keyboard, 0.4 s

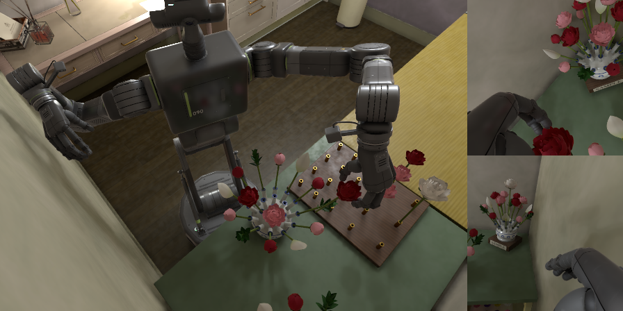R -442 673 512, 51 86 -8, 27 -25 -93, 96, tips 15 -12 123, 21 106 124, 4 106 125, -13 107 122, -28 104 102. L 254 629 318, -16 98 13, -40 -19 90, 48, tips 15 -16 125, 23 -79 126, 7 -79 125, -10 -43 56, -22 -42 51. Base. Camera 1092, -3 83 55, 100 3 0

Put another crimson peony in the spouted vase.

L> a50 f64 w17 i2 j3 x16 thumb 0 -3 -1 index 1 2 0 middle -1 2 0
